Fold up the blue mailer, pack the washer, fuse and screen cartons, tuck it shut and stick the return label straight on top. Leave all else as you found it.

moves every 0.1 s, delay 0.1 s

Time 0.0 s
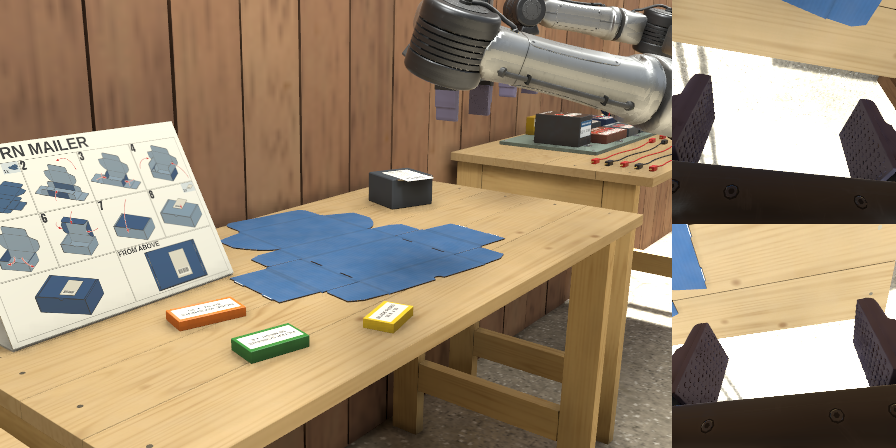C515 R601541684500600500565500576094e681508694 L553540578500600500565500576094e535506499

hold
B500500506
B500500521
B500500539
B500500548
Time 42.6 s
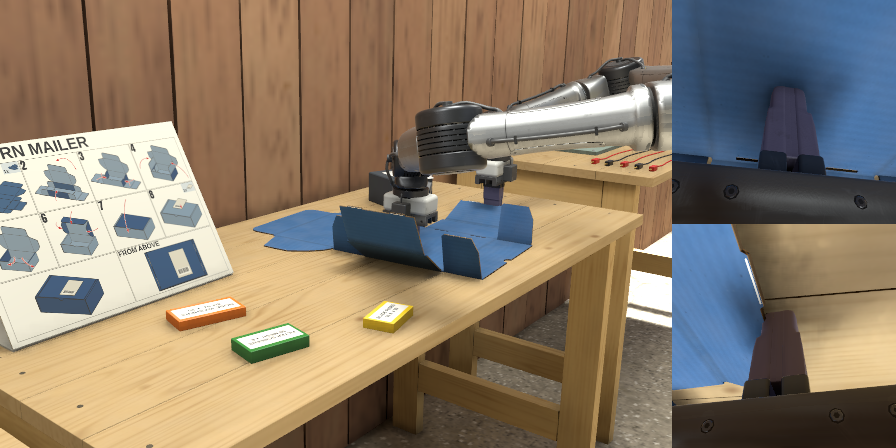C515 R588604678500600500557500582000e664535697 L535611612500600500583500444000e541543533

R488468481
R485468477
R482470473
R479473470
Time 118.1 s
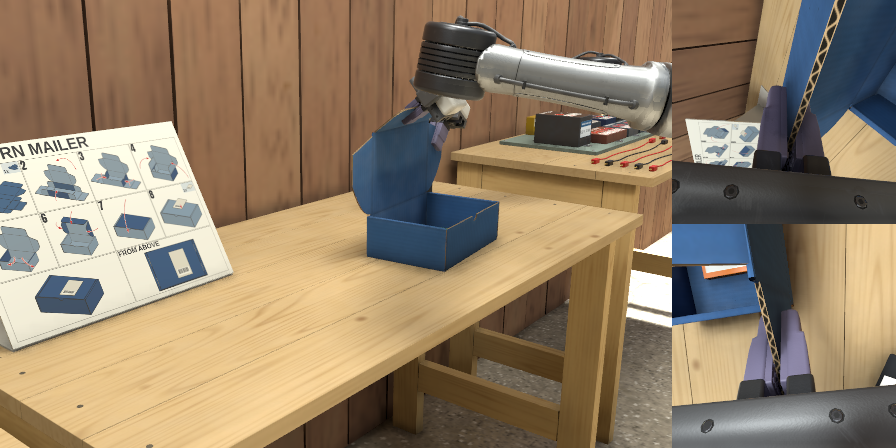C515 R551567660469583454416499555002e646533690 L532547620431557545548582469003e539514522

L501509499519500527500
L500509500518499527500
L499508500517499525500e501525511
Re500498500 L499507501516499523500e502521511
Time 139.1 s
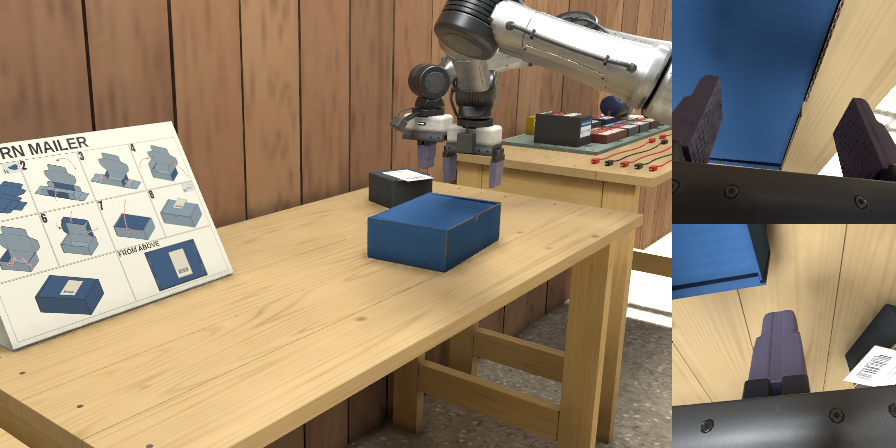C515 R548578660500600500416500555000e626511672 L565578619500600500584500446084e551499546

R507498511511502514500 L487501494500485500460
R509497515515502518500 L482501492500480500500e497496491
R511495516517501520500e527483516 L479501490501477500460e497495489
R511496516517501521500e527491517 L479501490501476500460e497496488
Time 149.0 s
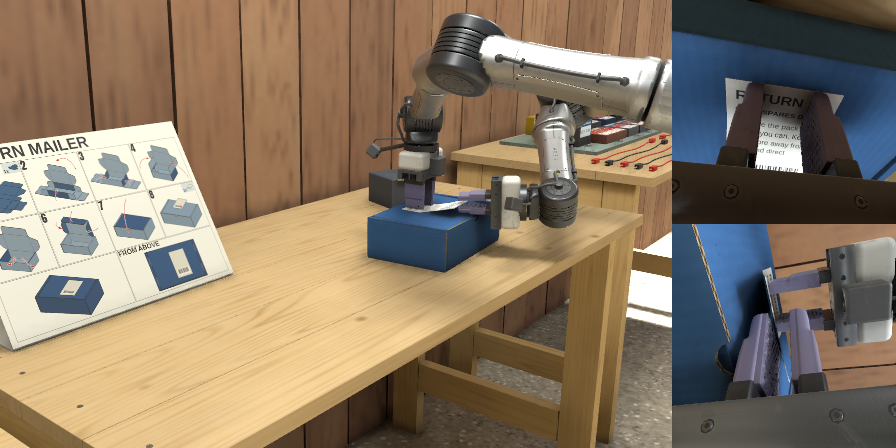C515 R559586612403505523496400503012e623544670 L540591624500600500555500583030e548513548

R518500497
R521499501e510506509 L500503499499500500500
R521497509e519508517 L500502499
R521495525500501500500 L500498499
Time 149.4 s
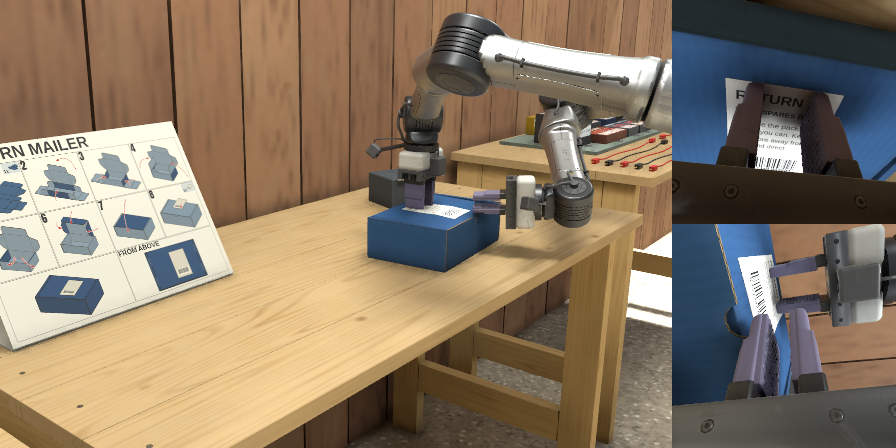C515 R565585611403505523495400503012e625546672 L540591624499600500555500583030e548513549

R520494538500502499500 L501493499
R517493547500505498500e535483530 L508489495
R515493550500507497500e535481527 L514489491
R514494550499509496500e535483523 L517495487
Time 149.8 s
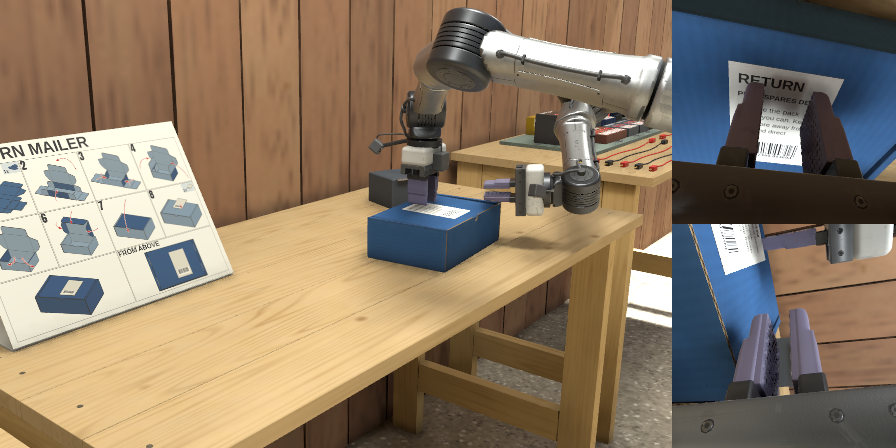C515 R574583629404507528494400503012e638543684 L543588622500600500555500583030e548511547

R514494550499510495540e537483522 L517502488
R513491550499508494540e544485522 L511508492
R511489549498504493540e553488522 L504510498
R509484546497498491540e556477519 L501510500
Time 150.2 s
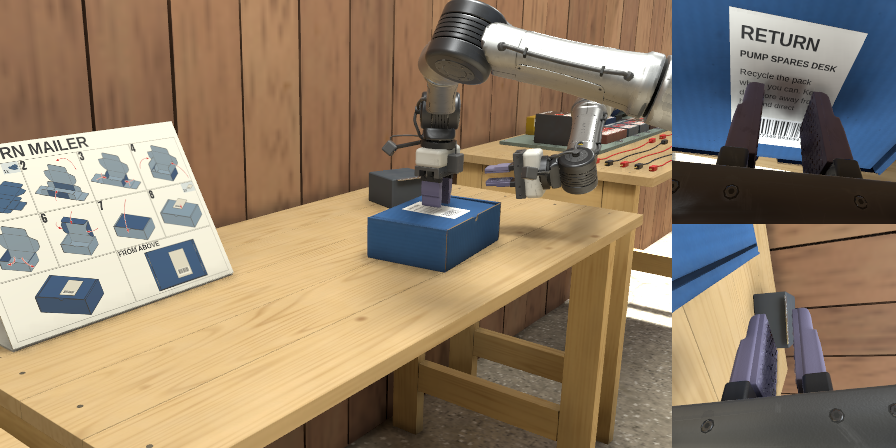C515 R579579650409515539486401505020e654536694 L548589618499600500555501583030e547508544

R507481541496494489540 L500508500
R505483531496494491536 L499505500
R503489520497495494500 L499502500
R501494509498497497500 L500498499
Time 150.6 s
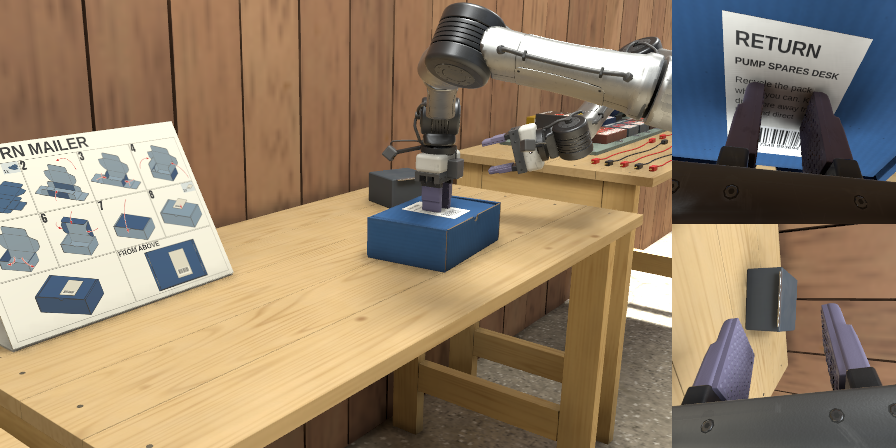C515 R581573665410529532473404509056e676526701 L548591619499600500555500583030e547510545

L501493499
R500500500 L507489494e501488495
L515489489e501485493
L519495487e500487492
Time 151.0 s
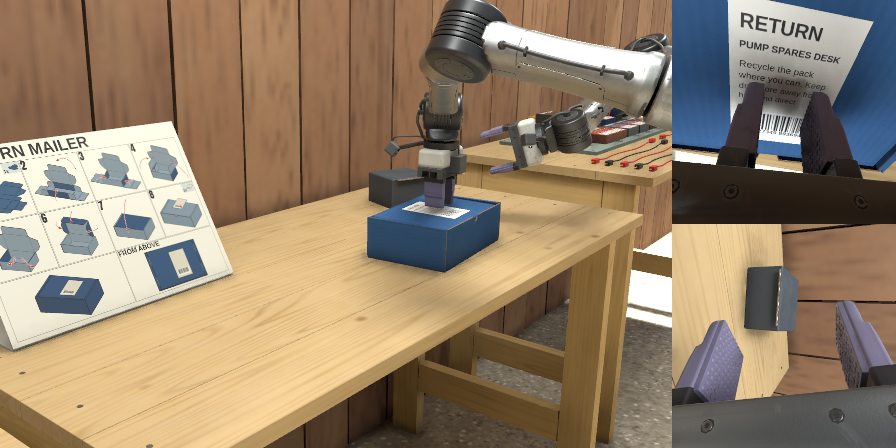C515 R581571667410531530471405509069e680523701 L549589618500600500555501583030e547508544

L519502488e499493493
L512507492e499499497
L504511497e499504500
L500511500e499507502
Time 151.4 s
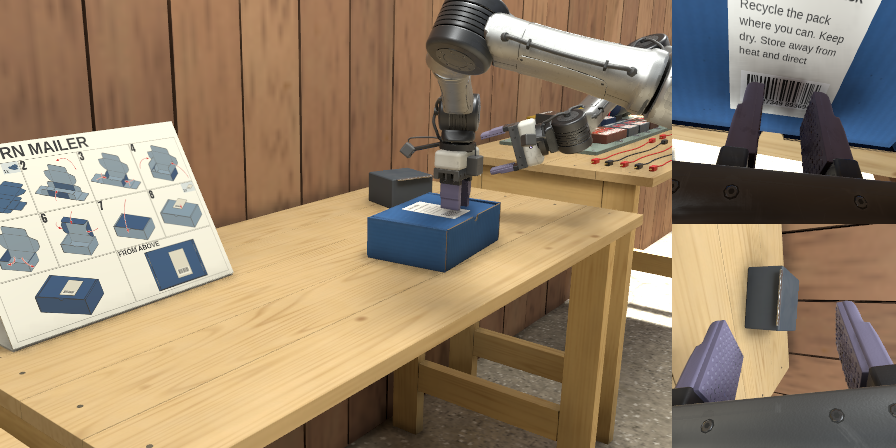C515 R581572667410531530471405509069e680524701 L557589613499600500555501583030e547504542

L500508500e500505503
L500504500
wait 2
L500498500500500500530
L500492500
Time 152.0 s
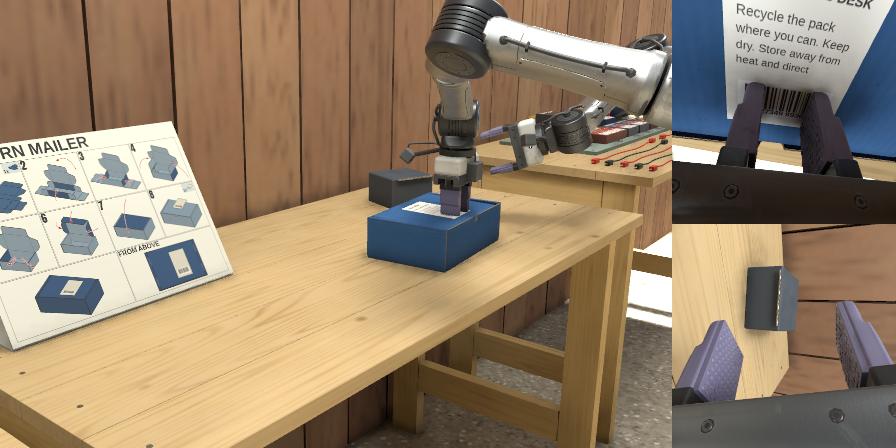C515 R581572667410531530471405509069e680524701 L556591613499600500555500583030e547506542

L500481500
L499474498
L497474489
L495478479e497482476
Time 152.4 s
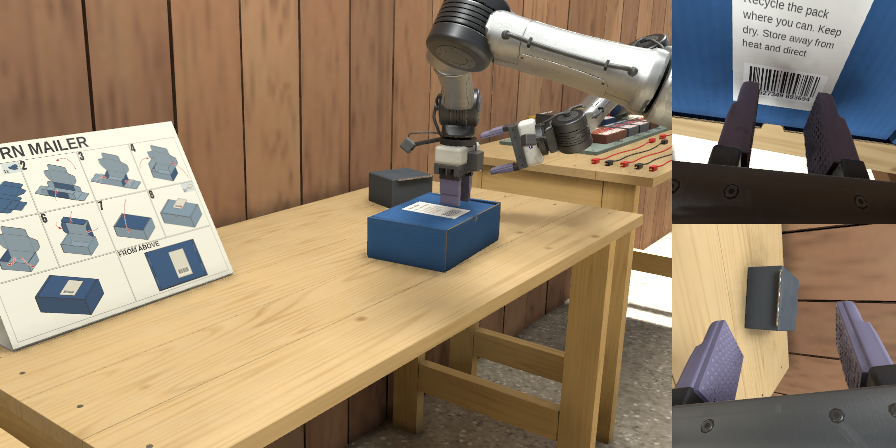C515 R581572667410531530471405509069e680524701 L556585613499600500555500583041e547502540

L492484465e495483466
L489487456e493487457
L488489452e493491451
L488490452e495492451
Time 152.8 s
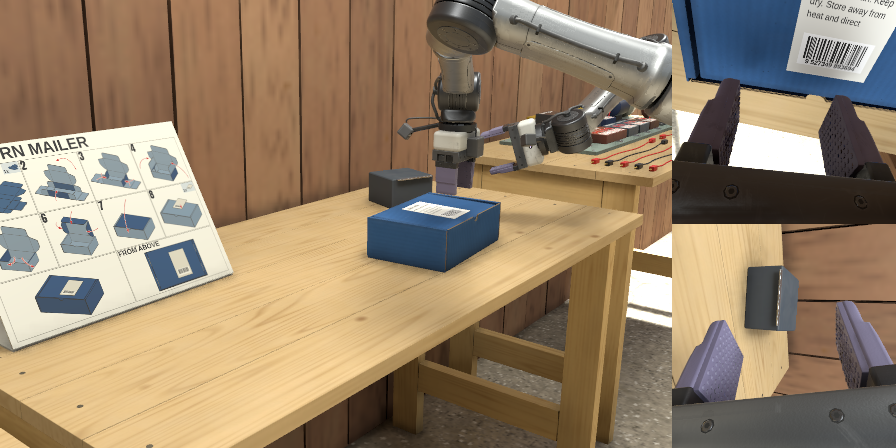C515 R581572667410531530471405509069e680524701 L554577600499600500555500583060e545496526

L488491452e497496449
L489490453e496506445
L489490453e498510445
L489491456e502507449
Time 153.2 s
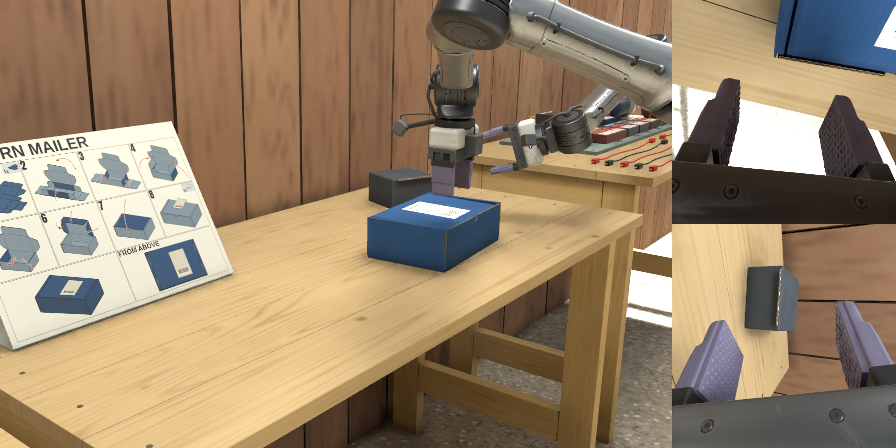C515 R581572667410531530471405509069e680524701 L549573579499600500555500583060e544495504

L491493466
L494495478e502508474
L497497490
L499500497
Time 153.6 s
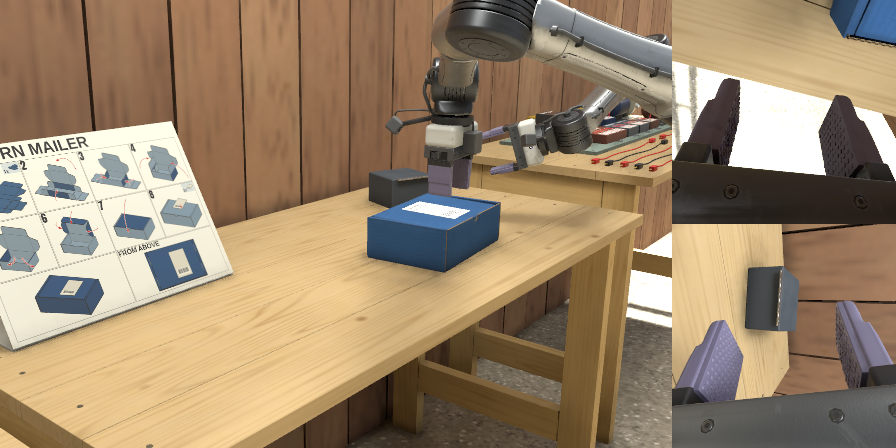C515 R581572667410531530471405509069e680524701 L546570564499600500555500583060e546498486

L500500500
hold
hold
hold
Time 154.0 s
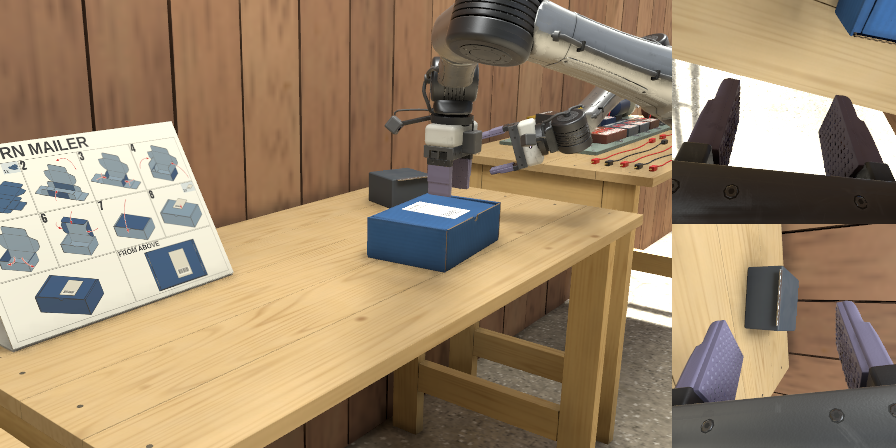C515 R581572667410531530471405509069e680524701 L546569563499600500555500583060e546498485

hold
hold
hold
hold
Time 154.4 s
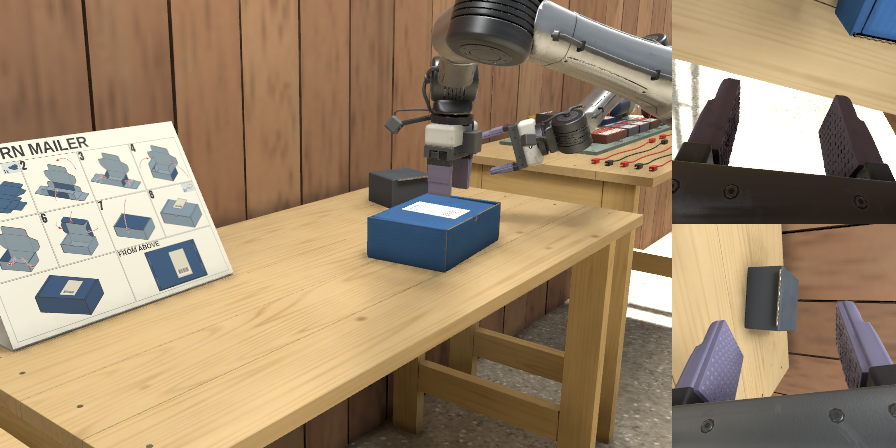C515 R581572667410531530471405509069e680524701 L546569563499600500555500583060e546498485

done
